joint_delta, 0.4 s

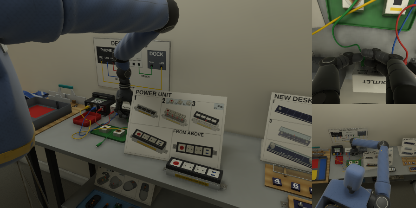R joints 90 -12 -118 77 -62 5 64, 684 301 41, 2 1 -100, -45 89 0, 0, tips 0 -14 160, 15 2 159, -15 11 160. Torso joints 804. Base. Camera 109 -699 593, 57 73 -38, 79 -62 0

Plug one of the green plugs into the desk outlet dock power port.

R498494499480500508489500t500515490i500492494m500488493 B500500500
